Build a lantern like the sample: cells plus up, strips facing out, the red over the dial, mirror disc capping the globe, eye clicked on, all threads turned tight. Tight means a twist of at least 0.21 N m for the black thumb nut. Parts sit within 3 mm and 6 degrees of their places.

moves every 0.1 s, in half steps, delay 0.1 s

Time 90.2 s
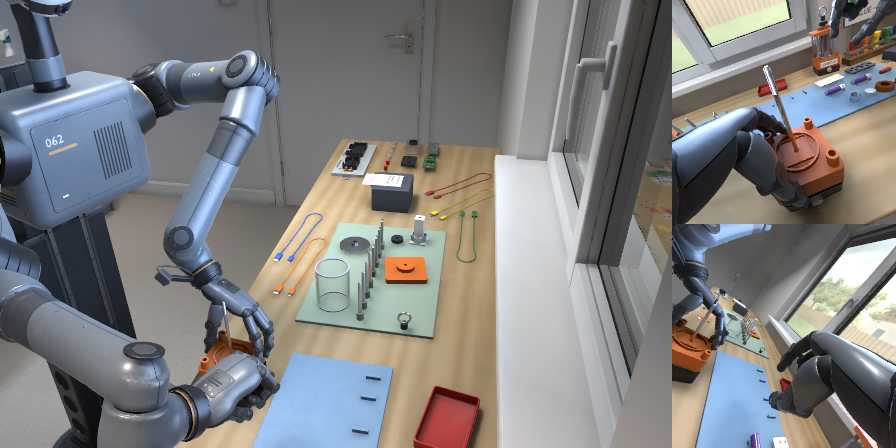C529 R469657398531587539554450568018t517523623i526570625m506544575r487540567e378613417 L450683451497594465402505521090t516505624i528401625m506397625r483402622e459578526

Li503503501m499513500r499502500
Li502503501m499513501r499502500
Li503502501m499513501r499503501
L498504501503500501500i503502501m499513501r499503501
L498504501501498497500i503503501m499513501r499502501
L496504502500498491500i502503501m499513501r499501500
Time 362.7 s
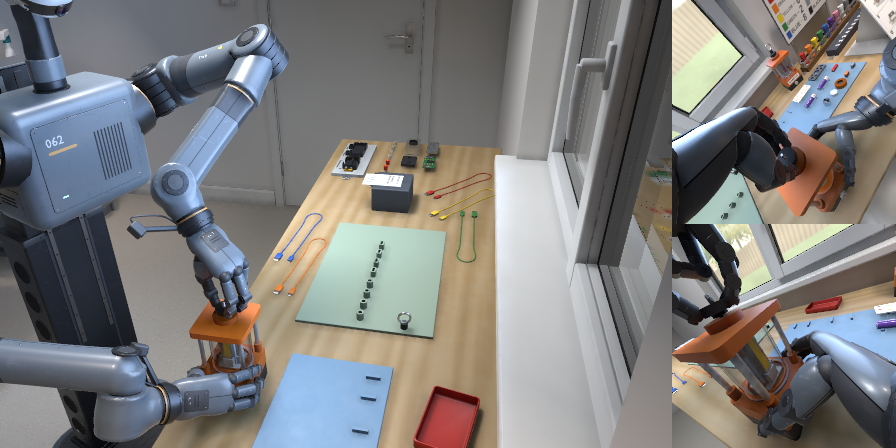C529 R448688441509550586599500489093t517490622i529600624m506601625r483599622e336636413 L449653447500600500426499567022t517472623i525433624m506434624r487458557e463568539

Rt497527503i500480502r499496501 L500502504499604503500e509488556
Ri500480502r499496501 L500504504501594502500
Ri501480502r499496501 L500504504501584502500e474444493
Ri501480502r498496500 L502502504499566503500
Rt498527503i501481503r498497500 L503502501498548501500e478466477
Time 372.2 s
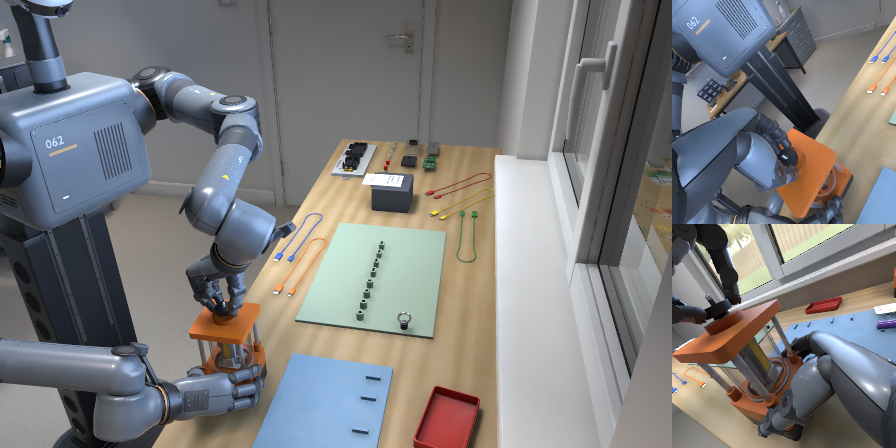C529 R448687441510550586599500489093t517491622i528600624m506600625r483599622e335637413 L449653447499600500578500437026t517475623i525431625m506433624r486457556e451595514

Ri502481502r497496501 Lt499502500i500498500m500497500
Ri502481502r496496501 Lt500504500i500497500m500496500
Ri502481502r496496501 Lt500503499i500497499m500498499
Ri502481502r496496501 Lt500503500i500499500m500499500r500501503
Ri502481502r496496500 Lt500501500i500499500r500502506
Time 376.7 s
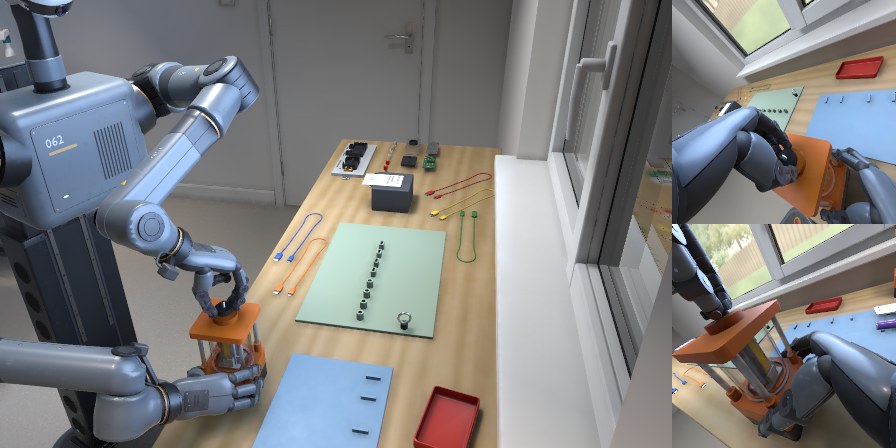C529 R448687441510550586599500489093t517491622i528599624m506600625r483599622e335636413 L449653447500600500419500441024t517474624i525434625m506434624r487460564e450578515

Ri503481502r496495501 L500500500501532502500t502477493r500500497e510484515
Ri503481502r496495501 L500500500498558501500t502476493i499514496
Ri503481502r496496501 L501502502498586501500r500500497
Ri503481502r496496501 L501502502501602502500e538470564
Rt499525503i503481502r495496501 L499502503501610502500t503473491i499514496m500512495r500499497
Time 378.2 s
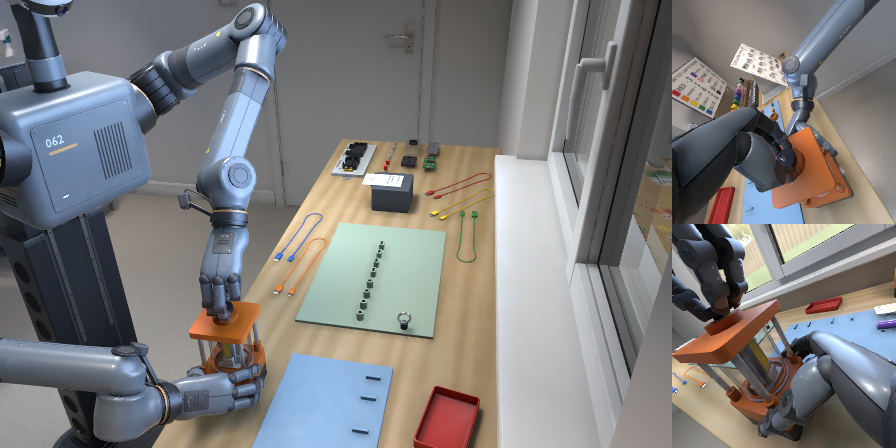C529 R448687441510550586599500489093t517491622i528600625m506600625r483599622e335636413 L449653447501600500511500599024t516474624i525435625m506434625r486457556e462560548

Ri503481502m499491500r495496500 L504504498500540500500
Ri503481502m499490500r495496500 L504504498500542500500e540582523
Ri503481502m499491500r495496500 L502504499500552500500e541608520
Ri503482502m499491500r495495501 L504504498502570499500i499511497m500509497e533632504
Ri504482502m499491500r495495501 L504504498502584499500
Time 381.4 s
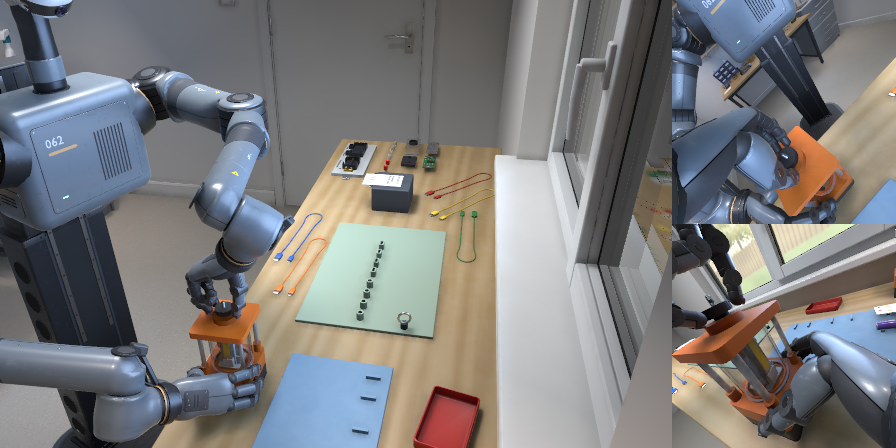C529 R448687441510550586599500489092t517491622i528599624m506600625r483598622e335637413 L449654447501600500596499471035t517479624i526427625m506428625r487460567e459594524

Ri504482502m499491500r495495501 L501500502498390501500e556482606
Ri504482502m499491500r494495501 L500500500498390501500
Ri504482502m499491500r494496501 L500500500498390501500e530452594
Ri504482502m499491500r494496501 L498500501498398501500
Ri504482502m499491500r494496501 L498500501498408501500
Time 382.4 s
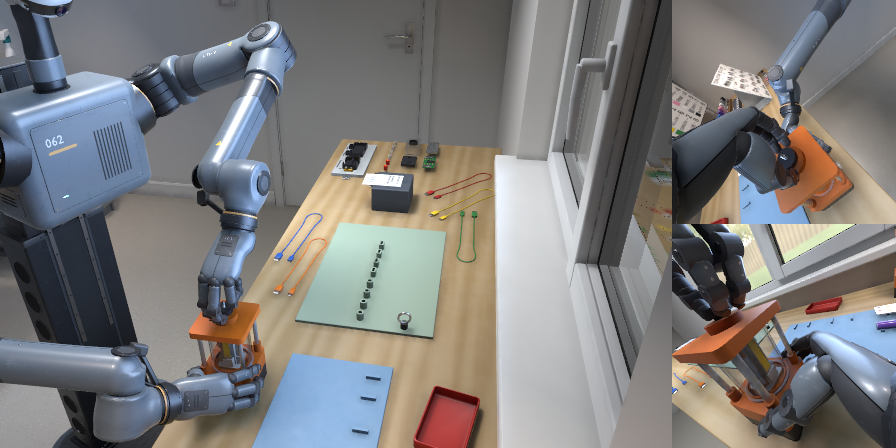C529 R448687441510550586599500489092t517490622i528599624m506600625r483598622e336637413 L449654447500600500526500597035t517479624i526427625m506428625r487460567e465567550

Ri504482502m499491500r494495501 L496502502501442502500
Ri504482502m499491500r494495501 L500502500500428500500e519538511
Ri504482502m499491500r494495501 L504498498499418498500
Ri505482502m499491500r494496501 L500498496499406498500e500520467
Ri505483502m499491500r494496501 L500500496499394498500
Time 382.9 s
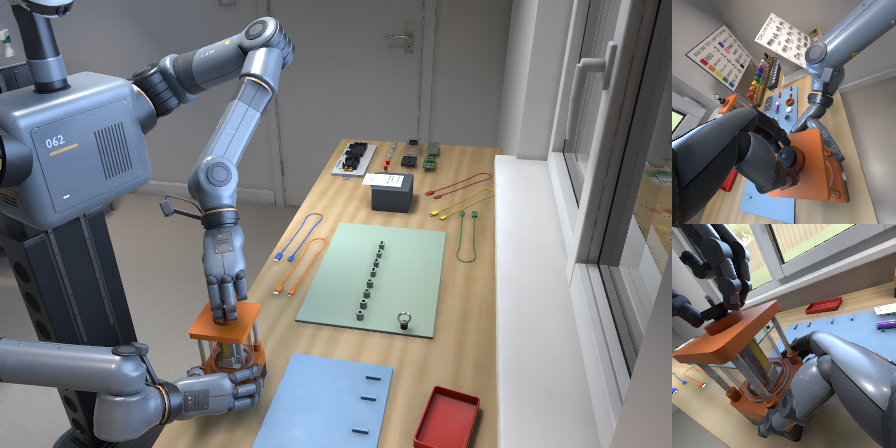C529 R448687441510550586599500489092t517490622i528599624m506600625r483598622e335637413 L449654448500600501468499595035t517479624i526427625m506427625r487460567e465568549

Rt500523503i505483502m499491500r494496501 L500500496499390498500e477504425
Ri505483502m499491500r494496500 L502500499499390498500
Ri505483502m499491500r494496500 L502500499501390497500e459506411
Ri505483502m499491500r494496500 L502502499502390499500
Ri505483502m499492500r494495501 L501500497502390499500e454522420
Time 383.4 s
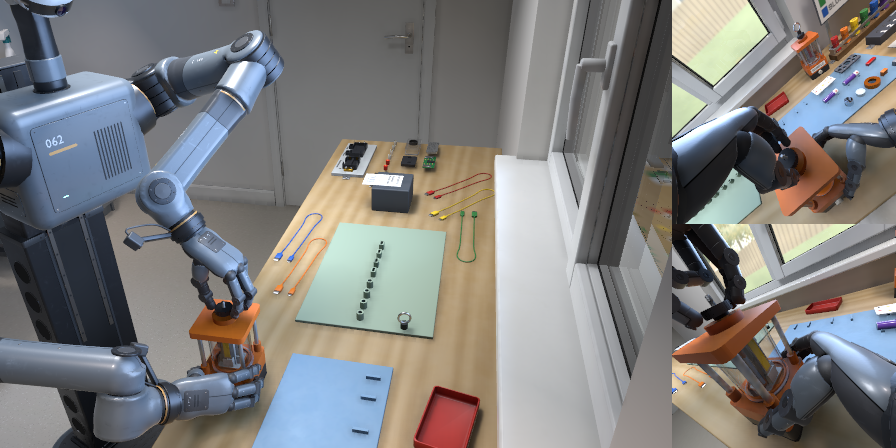C529 R448687441510550586599500489092t517490622i528599624m506600625r483598622e335637413 L449654447500600499403500524035t517479624i526427625m506427625r487460567e460570531

Ri505483502m499492500r494495501 L499500498503396501500t500496500i500503500m500504500
Ri505483502m499492500r494495501 L497500499503414501500t500494500i499509500m500506500
Ri505483502m499491500r494496501 L498502501503438501500t500499500i500505500
Ri505483502m499491500r494496501 L498500501502468499500i500505500m500506500
Rt499522503i505483502m499491500r494496501 L500500500t501492498m500503498
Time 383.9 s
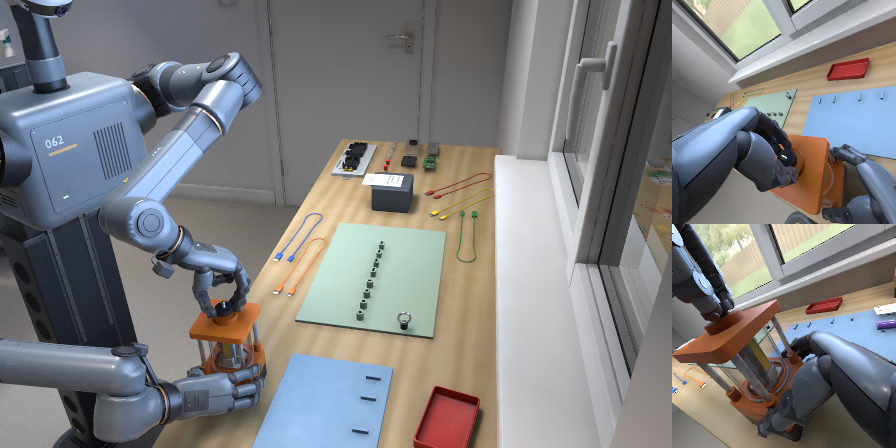C529 R448687441510550586599500489092t517491622i528599624m506600625r483598622e335637413 L449654447500600499417499444027t516476624i525433625m506432625r487460567e451577516

Ri505483502m499492500r494496500 Lt502479494i499509497m500508496r500500498
Ri505483502m499492500r494496500 Lt503469489i499514495m500513493r500500497
Ri505483502m499492500r494496500 L500500500500506500500t503468489i499516495m500515494
Ri505483502m499492500r494495501 L501500502500524500500t503476493i499512497m500511496r500500497
Ri505483502m499492500r494495501 L501498502501548502500t502479494i499511497m500510497r500500497e516480523
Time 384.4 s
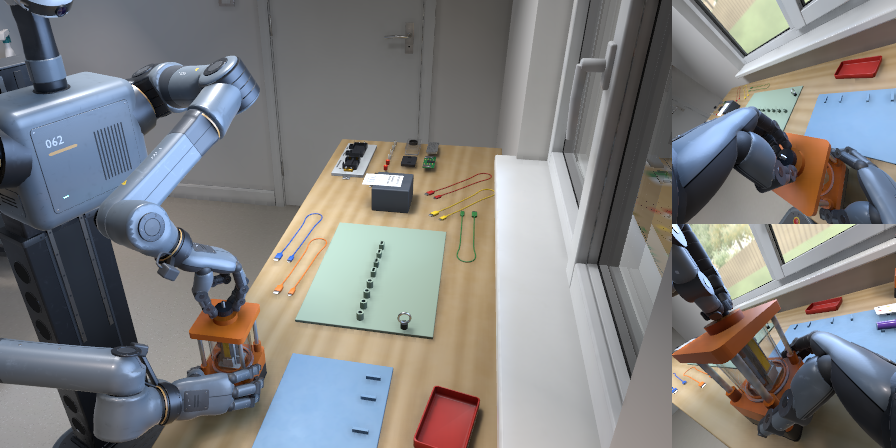C529 R448687441510550586599500489092t517490622i528599624m506600625r483598622e335637413 L449654447500600500417500444023t516473623i525435624m506434624r487460564e451577516

Ri505483502m499492500r494495501 L501500502501576502500r500500497
Ri505483502m499492500r494496501 L501500502500596500500t502477493m500511496r500500497e534468557
Ri505483502m499492500r494496501 L501500502500606500500t503475492i499512496r500500497
Ri505483502m499491500r494496501 L501502502501608502500t503474491i499513496m500512495e540478578
Ri505483502m499491500r494496501 L501502502499608503500t503475492i499512496r500499498
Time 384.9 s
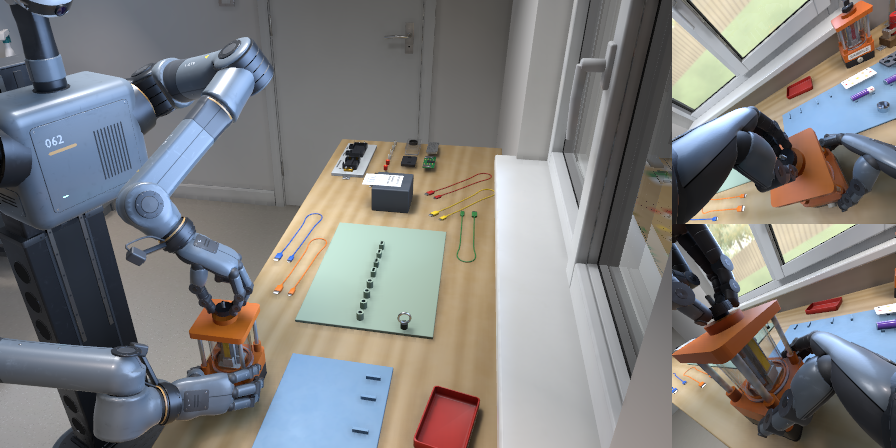C529 R448687441510550586599500489092t517491622i528599624m506600625r483599622e336637414 L449654447500600500402500519023t517474623i525435624m506434624r487460559e459570531

Ri505483502m499491500r494496500 L501502502499608503500t502475492m500511496e535492585
Ri505483502m499492500r494496500 L501502502499608503500
Ri505483502m499492500r494496500 L499502503499608503500t502476492r500499499e519494571
Ri505483503m499492501r494495501 L501502502501606502500
Ri505483503m499492501r494495501 L499504503501600502500e487458515
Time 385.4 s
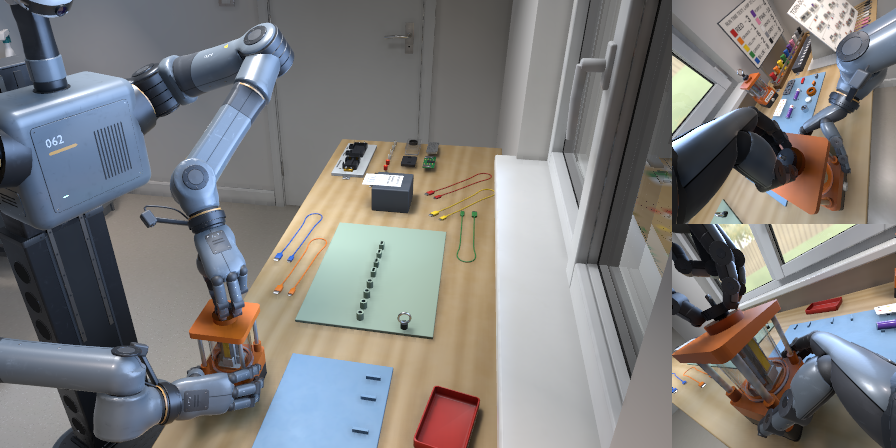C529 R448687441510550586599500489092t517490622i528599624m506600625r483598622e335637413 L449654447500600501453499588023t517473623i525435624m506434624r487459558e465568547

Rt498521503i505483502m499492500r494495501 L501502502499578503500r500499499e472444489
Rt498523503i505482502m499491500r494496501 L503502501499554503500
Rt498524503i505482502m499491500r494496501 L504502500498540501500e486480485
Ri505482502m499491500r494496501 L504502498500538500500e520532508
Ri505482502m499491500r494496501 L504502498500540500500e540572523
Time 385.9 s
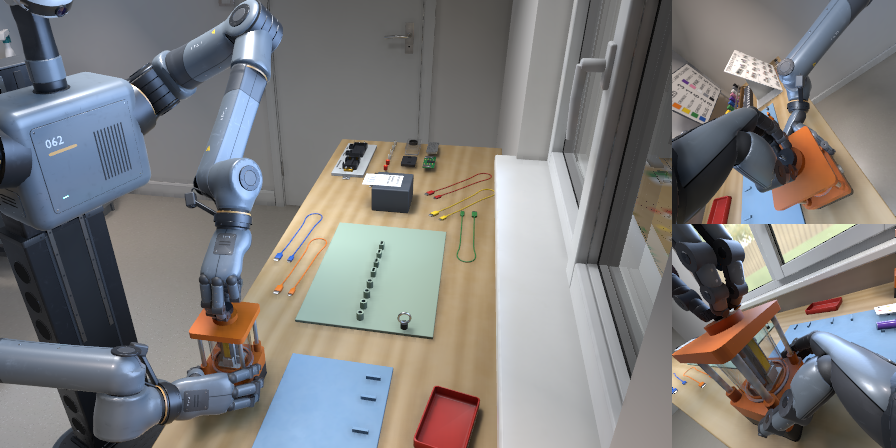C529 R448687441510550586599500489092t517491622i528599624m506600625r483599622e335637413 L449654447500600500517500599023t517473623i525435624m506434624r486457556e460558546

Ri505482502m499491500r494496501 L501502497500552500500e545608525
Ri505483502m499491500r494496500 L501502497502568499500e539632512
Ri505483502m499491500r494496500 L503502496501580502500e522622490
Ri505483502m499491500r494496500 L504502498501590502500
Ri505483502m499491500r494495501 L503502496500602500500
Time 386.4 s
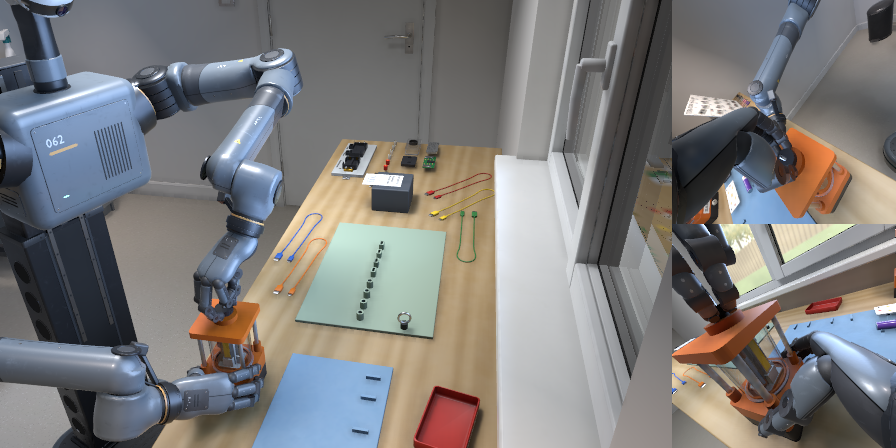C529 R448687441510550586599500489092t517490622i528599624m506600625r483598622e335637413 L449654447501600500565499576023t517474623i525435624m506435624r486457556e470585550

Ri505483502m499491500r494495501 L503502496500608500500
Rt499523503i505483502m499491500r494495501 L503500496503608501500e457524398
Ri506483502m499491500r494496501 L503502496503606501500
Ri506483502m499491500r494496501 L502500495502604499500t501481494i499509497m500508497e439496401
Ri506483502m499491500r494496501 L503500496502586499500t500494499i500503499m500503499
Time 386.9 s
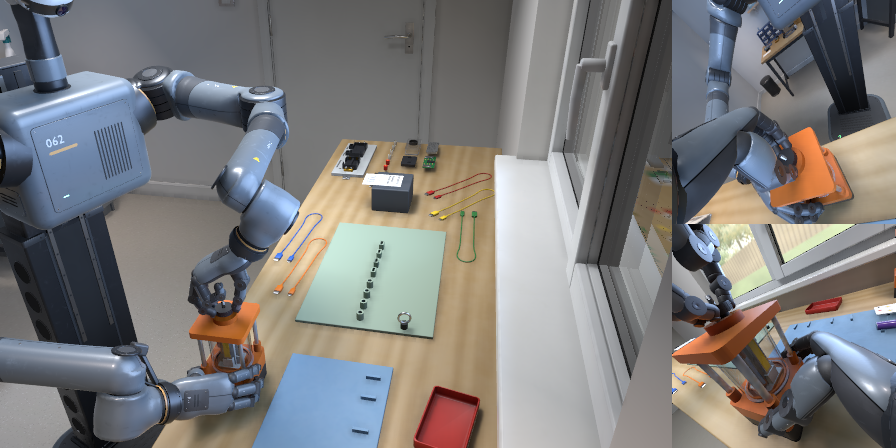C529 R448687441510550586599500489092t517490622i528599624m506600625r483598622e335636413 L449654448500600499599500490023t517474623i525435624m506435624r486457556e461596527

Ri506483502m499491500r494496500 L501500497502562499500t500501500i500499500m500499500
Ri506483502m499491500r494496500 L502500499501534497500t499502500m500499500
Ri506483502m499491500r494496500 Lt499502500i500499500m500498500
Ri505483502m499491500r494495501 Lt499502500i500499500m500497500
Ri505483502m499491500r494495501 L502500499502500499500t499504500i500496500m500495500r500501502
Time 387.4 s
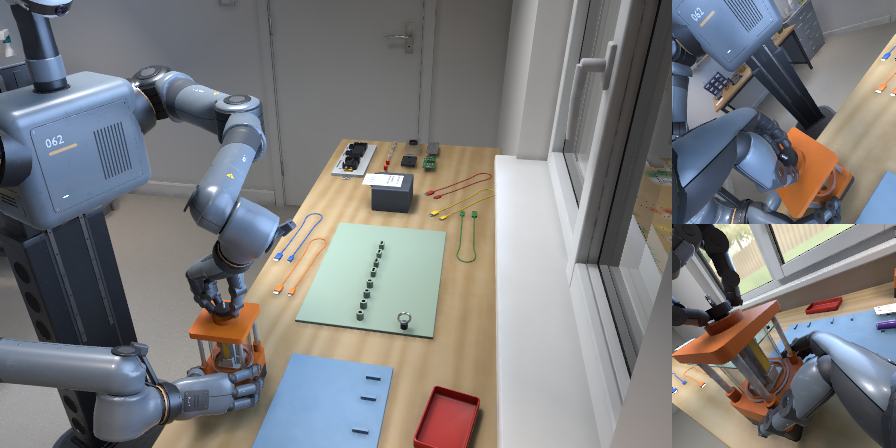C529 R448687441510550586599500489092t517491622i528599624m506600625r483598622e335636413 L449654447500600499583500445027t518476624i525432625m506433625r486457556e453595516

Ri505483502m499491500r494495501 Li500495500m500495500r500501505
Rt500522503i505483502m499492500r494496501 Lt499502500i500496500m500497500r500503506
Ri505483502m499492500r494496501 L502500499500498500500i500499500r500502506
Ri505483502m499492500r494496501 L502500499500480500500r500501505
Ri505483502m499491500r494496500 L502502499499458498500r500500504e528496531
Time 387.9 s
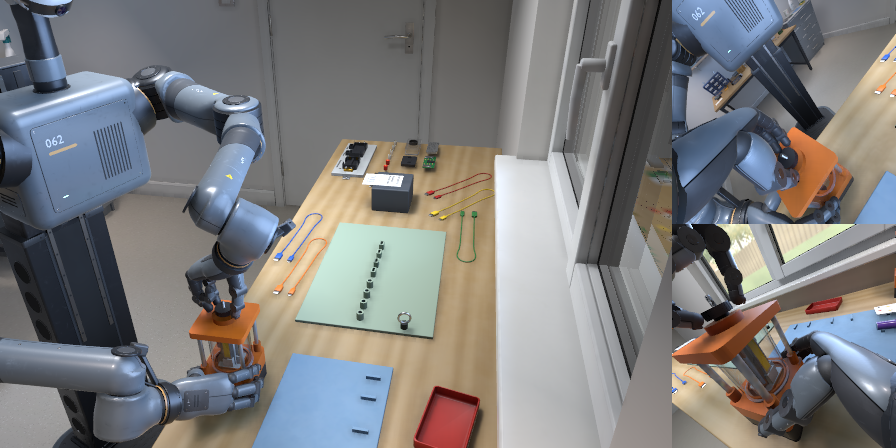C529 R448687441510550586599500489092t517490622i528599624m506600625r483598622e335636413 L449654447500600500583500445036t517480624i526427625m506427625r487460562e453595515

Ri505483502m499491500r494496500 L503502501499434498500t500499500
Ri505483502m499492500r494496500 L501500502500414500500
Ri505483502m499492500r494495501 L501498502501404502500e553486586
Ri505483502m499492500r494495501 L501500502498402501500
Rt499522503i505483502m499492500r494495501 L500500500498402501500e538468588
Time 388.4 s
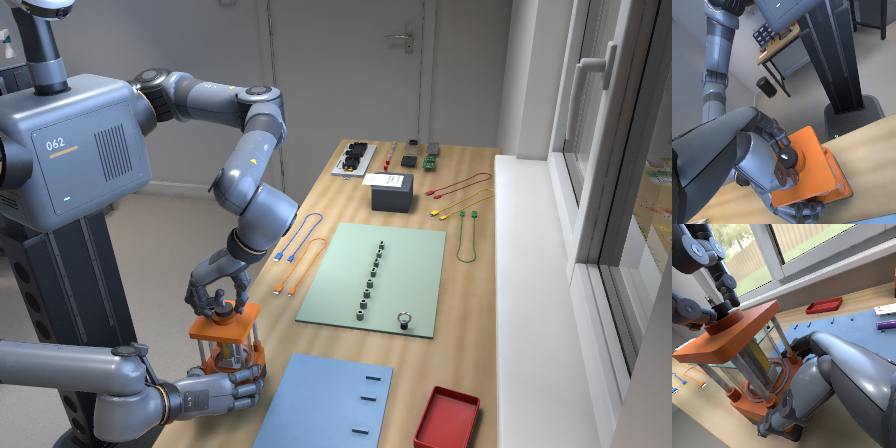C529 R448687441510550586599500489092t518490622i528599624m506600625r483598622e335637413 L449654447501600501600499505035t517479624i526428625m506427625r487460566e463594530

Ri505484502m499492500r494496501 L498502501498404501500
Ri505484502m499492500r494496501 L500500500498404501500
Ri505484502m499492500r494496501 L500500500498408501500e505432556
Ri505484502m499492500r494496500 L498500501498422501500
Ri505484502m499492500r494497500 L498498501498438501500e483420511
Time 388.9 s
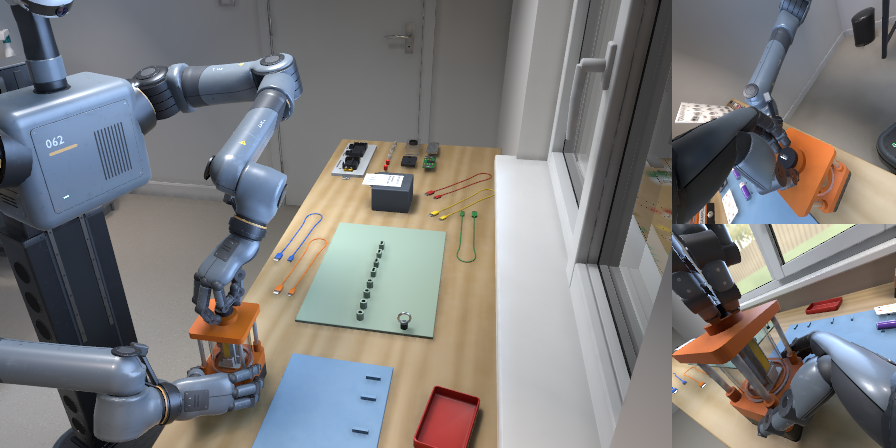C529 R448687441510550586599500489092t517490622i528599624m506600625r483598622e335637413 L449654447501600501559499581035t517479624i526428625m506427625r487460566e469582550

Ri505484502m499492500r494496500 L500500500500446500500
Ri505484502m499492500r494495501 L502500499500448500500
Rt498521503i505484502m499492500r494495501 L498502501500448500500e496486506
Ri505484502m499492500r494495501 L496502502500448500500e519540522
Ri505483502m499492500r494495501 L500500500498446501500e525562524
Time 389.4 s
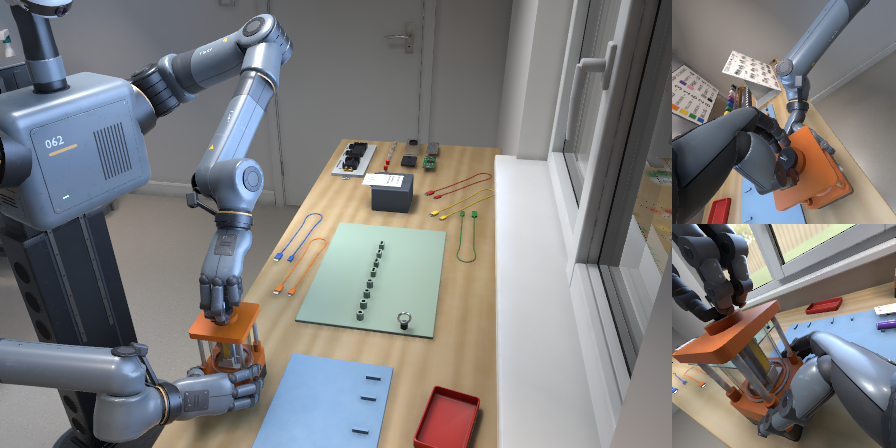C529 R448687441510550586599499489092t517491622i528599624m506600625r483598622e336637413 L449654447500600501511499599035t517479624i526428625m506427625r487460566e465566551

Ri505484502m499492500r494496501 L504498498497446499500t500495500i499506500m500505500
Ri505484502m499492500r494496501 L501500497499450498500i499510500
Ri505484502m499492500r494496500 L498500496499464498500t500495500i500505500m500505500
Ri505484502m499492500r494496500 Lt500501500i500499500m500505500
Ri505484502m499492500r494496500 Lt501498500i500503500m500501500
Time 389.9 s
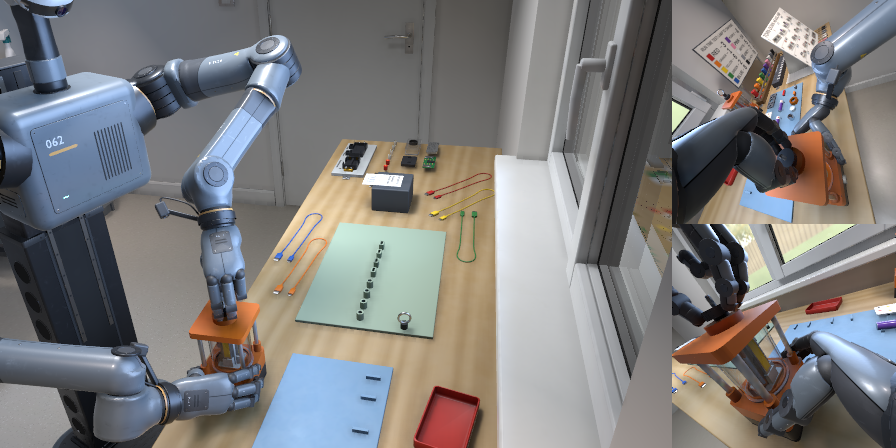C529 R448687441510550586599500489092t517490622i528599624m506600625r483598622e335637413 L449654447500600500467500594027t516476624i525433625m506432625r487460566e469576552

Ri505484502m499492500r494495501 Lt502485497i499509498m500506498r500499499
Ri505484502m499492500r494495501 Lt503477494i499513497m500509496r500500497
Ri505484502m499492500r494495501 L500500500501504502500i499512496
Ri505484502m499492500r494496501 L502500499501512502500t502479493i499512496m500509496r500500497
Ri505484502m499492500r494496501 L502500499500522500500r500500497
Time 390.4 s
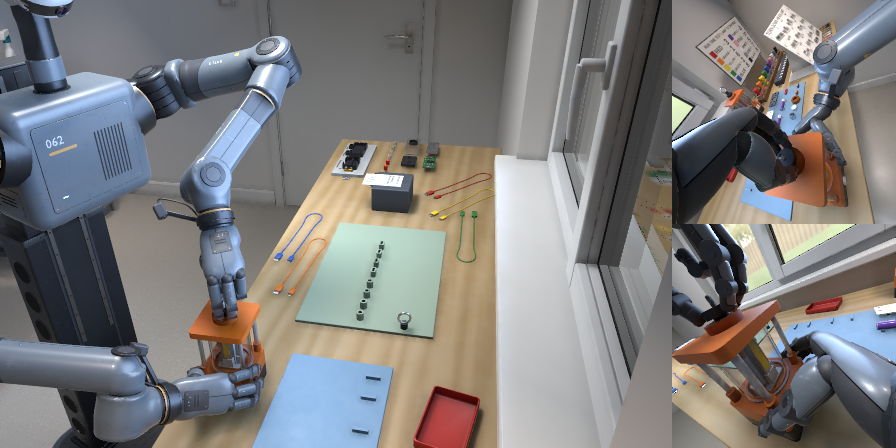C529 R448687441510550586599500489092t517490622i528599624m506600625r483598622e335637413 L449654447500600500467500594024t517474624i525434625m506433624r487460564e469577552

Ri505484502m499492500r494496501 L503500501500532500500r500500497
Ri505484502m499492500r494496500 L502500499500538500500t502478494m500509497r500500497
Ri505484502m499492500r494496500 L502500499500540500500t501478493i499513496r500500497
Rt499521503i505484502m499492500r494496500 L500500500498540501500t501480494i499512497m500508497e492476493
Ri505484502m499492500r494495501 L500500500498540501500r500499498
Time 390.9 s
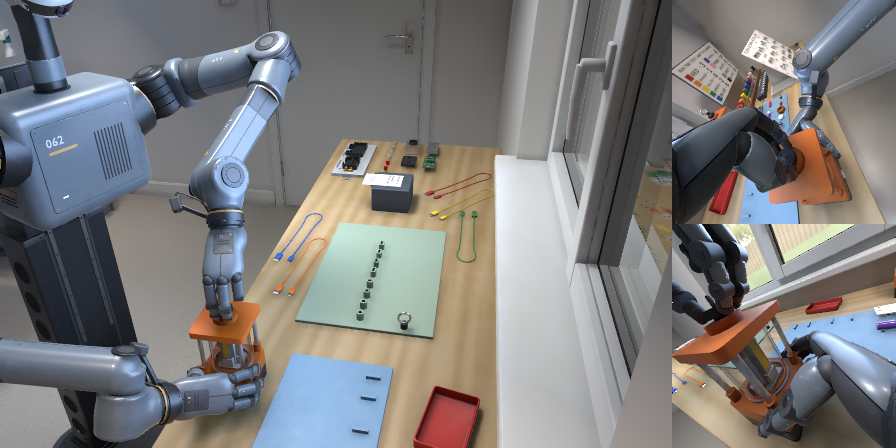C529 R448687441510550586599500489092t517490622i528599624m506600625r483598621e335637413 L449654447500600501495499600024t517474623i525434625m506434624r487460559e468574554

Ri505484502m499492500r494495501 L502500499500538500500
Ri505484502m499492500r494495501 L502500499502538499500r500499499
Ri505484502m499492500r494496501 L502500499502540499500
Ri505484502m499492500r494496501 L502500499500540500500t500478493i499513496m500509497r500499499
Ri505484502m499492500r494496501 L502500499500540500500t500476492i499514495m500510496
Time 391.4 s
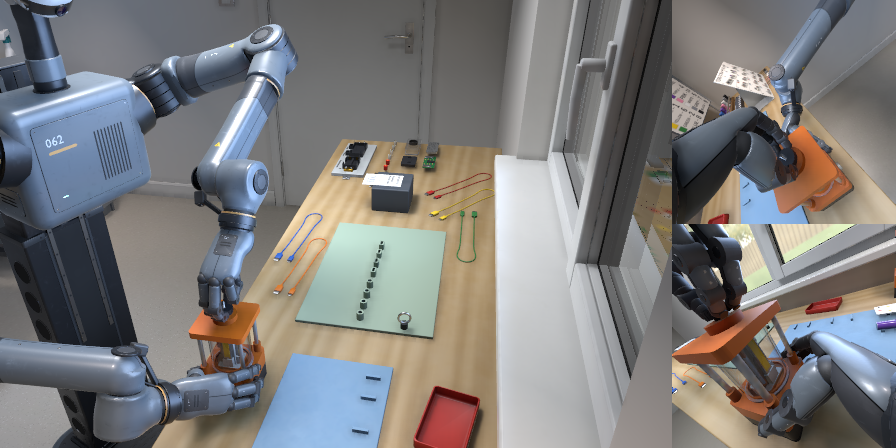C529 R448687441510550586599500489092t517490622i528599624m506600625r483598622e335637413 L449654447500600500531500595024t518474623i525434625m506434624r487459557e467572552

Ri505484502m499492500r494496501 L501500497500540500500t500473491i499516495m500511496r500499499
Ri505484502m499492500r494496500 L501500497500540500500i499515495
Ri505484502m499492500r494496500 L502500499500540500500
Ri505484502m499492500r494496500 L502500499502540499500m500510496
Ri505484502m499492500r494495501 L501500497502540499500
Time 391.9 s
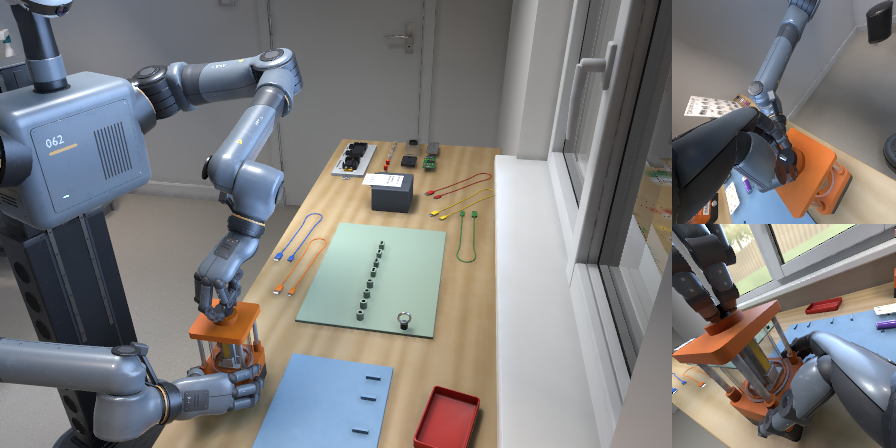C529 R448687441510550586599500489092t517490622i528599624m506600625r483598622e335636413 L449654447500600500563500578023t517474623i525434625m506434624r486458556e470583550

Ri505484502m499492500r494495501 L501500497501540502500
Ri505484502m499492500r494495501 L501500497501540502500e493522468
Ri505484502m499492500r494496501 L501500497500540500500t501475491i499514496m500509496
Ri505485502m499492500r494496501 L501500497501540497500
Ri505485502m499492500r494496501 L502500499502540499500
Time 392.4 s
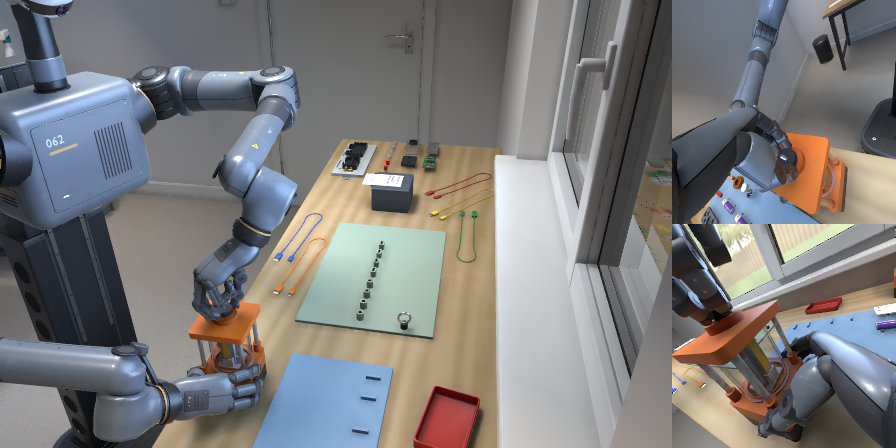C529 R448687441510550586599500489092t517490622i528599624m506600625r483598622e335636413 L449654447500600500586500551023t517474623i525434625m506435624r486458556e469590543

Ri505485502m499492500r494496500 L500500500502540499500
Ri505484502m499492500r494496500 L500500500500540500500t499476492
Ri505485503m499492501r494496500 L500498500500542500500e484506459
Ri505485503m499492501r494495501 L500500500502534499500
Ri505484502m499492500r494495501 L499500498502524499500
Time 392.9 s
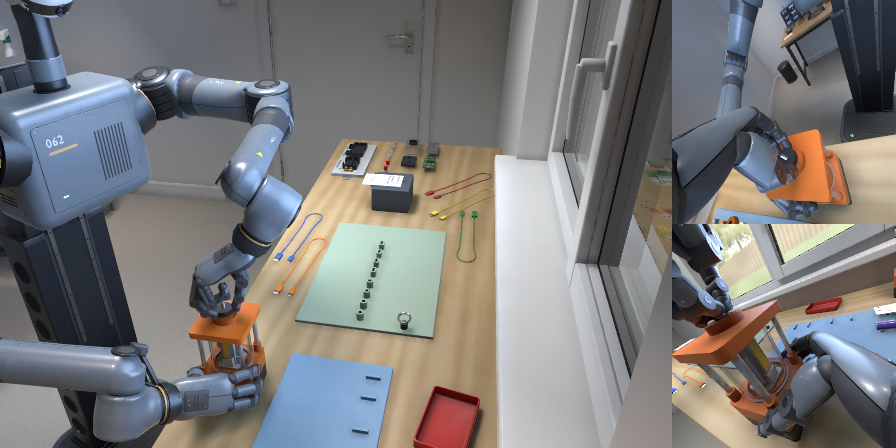C529 R448687441510550586599500489093t517490622i528599624m506600625r483598621e335637413 L449654447500600499599501517023t518473623i525434625m506435624r486458556e465593534

Rt499523503i505483502m499492500r494495501 L500498500502516499500
Rt499524503i505482502m499491500r494495501 L500498500502514499500
Ri505483502m499491500r494495501 L500500500501514497500
Ri505483502m499492500r494496501 L500498500499514498500
Ri505483502m499492500r494496501 L500498500500514500500
